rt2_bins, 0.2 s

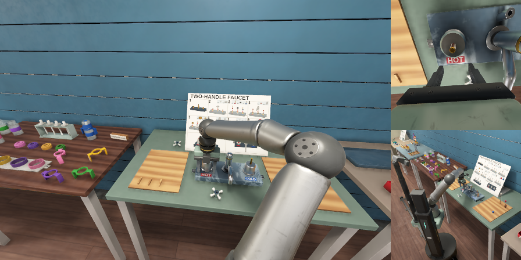R 399 -284 73, 0 0 -100, -71 -70 0, 60. Base. Camera 4 94 594, 68 -54 -49, -62 -79 0

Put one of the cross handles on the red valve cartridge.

0 127 129 122 128 128 128 115 128 128 128
